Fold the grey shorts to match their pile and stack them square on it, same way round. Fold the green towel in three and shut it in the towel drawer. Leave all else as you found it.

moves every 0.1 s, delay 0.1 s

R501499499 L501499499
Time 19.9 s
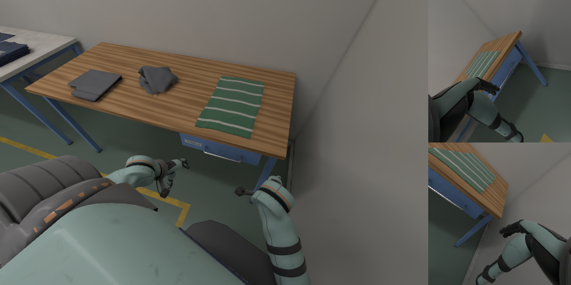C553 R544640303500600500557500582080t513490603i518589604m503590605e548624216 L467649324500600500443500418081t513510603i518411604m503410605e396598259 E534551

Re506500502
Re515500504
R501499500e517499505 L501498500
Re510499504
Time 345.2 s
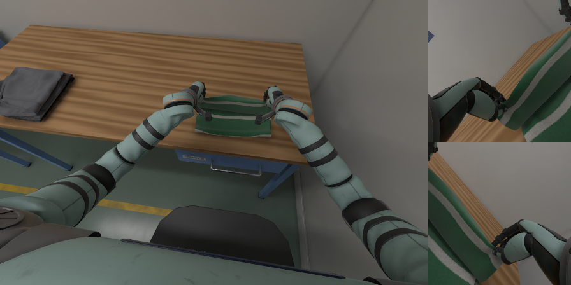C561 R550620359501591541502459591000t511537602i519548605m502547604e588609259 L490621366510592539479540411000t512463602i518452606m504452605e424609283 E508555

R501505490505500500500 L499505489505500499500
R502507488508500500500 L499508486508500498500
R502508488509500500500 L499508486509500498500
R501509488508501500500 L498508487508499499500
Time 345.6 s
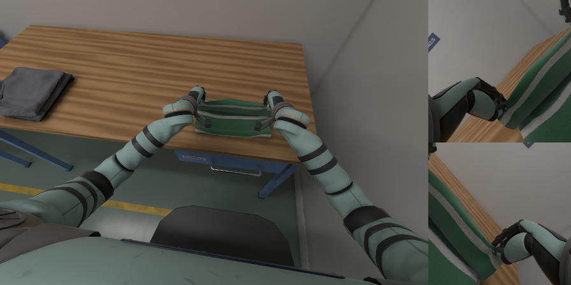C561 R550623356501588547502453588000t511537602i519548605m502547604e589611254 L490623362511589545480547414000t512463602i518452606m504452605e423611278 E508555

R501508488508501500500m502490495 L498509488508499499500
R501508489508500499500i497479490 L498509489508500498500
R501508490508500499500 L499508490508500498500
R501508491508500500500 L499508490508499499500
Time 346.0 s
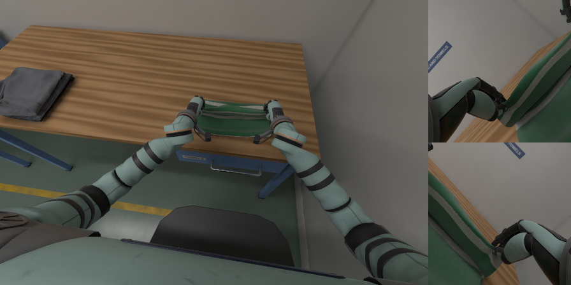C561 R550627352502582557503443582000t512537602i519548605m504547605e588615245 L489627358513582555482557420000t512463602i518452606m504452605e421615269 E508555

R501508492508500500500t505524487 L498509490508499499500
R501508492507500500500m499490495 L498509491507499498500
R501508492507500500500 L498508492507499499500
R501508493507501499500m500489495 L498507493507498499500
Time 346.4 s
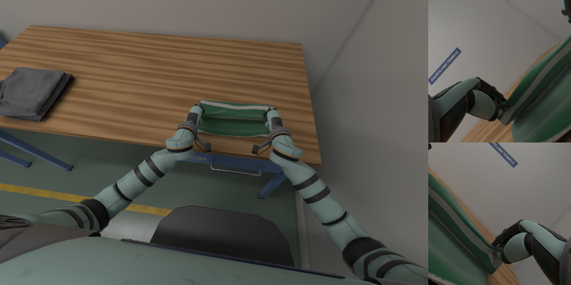C561 R550630349502575566502434575000t511537602i519548606m504547605e586618238 L489631354514575564484566426000t512462602i518452606m504452605e422618261 E508555

R501508493507501499500i498478489e490505487 L498508493507498499500
R501508494507500500500 L498508493507499499500
R501508494507500500500 L499508494507499498500
R501506495505500500500 L499506496505499499500
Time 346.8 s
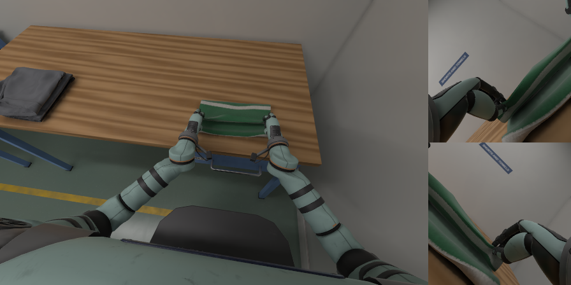C561 R550634347503569573502427569000t511537602i518548606m504547605e581620232 L489634352514569571487573433000t512462602i518452606m504452605e424620255 E508555

hold
hold
hold
Rt505521489i498480491m500490496 Lt504479489i498520491m500511495
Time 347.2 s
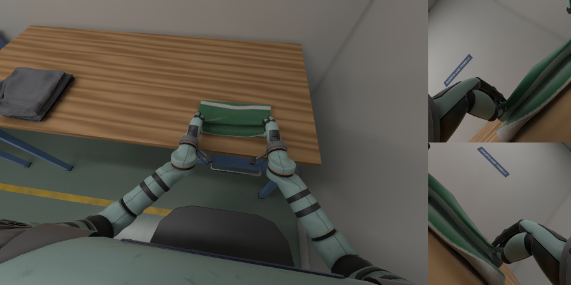C561 R550636345502565576502424565000t511537602i518548606m504547605e579621229 L489636351514565575488576437000t512462602i518452606m504452605e425621253 E508555

R501499499499500499500t503509496i499489495m500496498 L498499499499500500500t502491496i499511495m499505497
R501499499498500499500t502496501i499499499m500502500 L498499499498500501500t501505501i499501499m499500499
R501498499497500500500t501493502i499501499 L499499499497500501500t500508502i498499499m499499499
R501498498t501489502i499505499m500506500 Lt500511502i499496500m500496500
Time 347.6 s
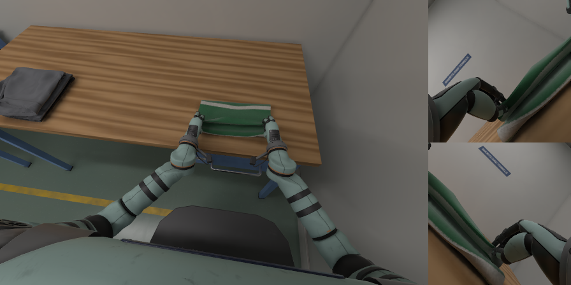C561 R550636345502566575501425566000t512536603i519548606m503548605e579621230 L489636350514566574487575435001t512464603i519451606m503451606e425621253 E508555

R500498498498500500500i499503500m500503500 L499498498498500500500t499509502
R500498498497501500500t500491500i500506500m500505500 L500498498498500500500t500508501i500495500m500495500
R499498497t500496500i500503500 L500499498498500500500t500503500
R499499496497500500500t500499500 L499499496497500501500
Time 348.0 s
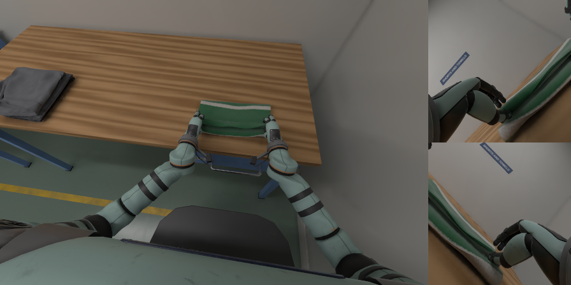C561 R550636345503569572502428569016t513524604i517553605m504553605e581621230 L488636350514569571487573433017t513476605i518447605m503447605e424621253 E508555

R499499495496500500500i500501500 L499498495496500501500
R499498493496500500500m500501500 L499498493495500501500
R499499490495500501500 L498499491495500501500
R500498489495500501500 L498499489496500501500
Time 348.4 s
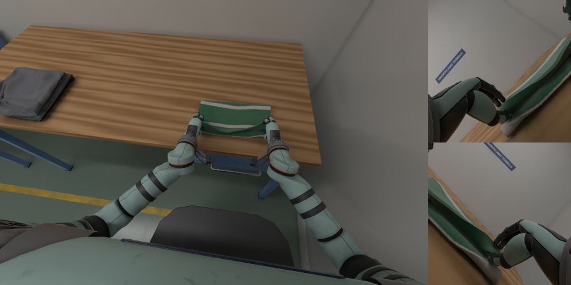C561 R550636342503573568503432573018t513524604i518554605m504554605e583620230 L488636347513574567486568428018t513476605i518445605m503445605e423620252 E508555

R499498488496500500500t500499500 L499499487496500501500e495499496
R499499487496500500500 L499499487495500500500e494499496
R499499486495500500500 L498499487495500500500
R499499486495499500500 L498498487496500501500
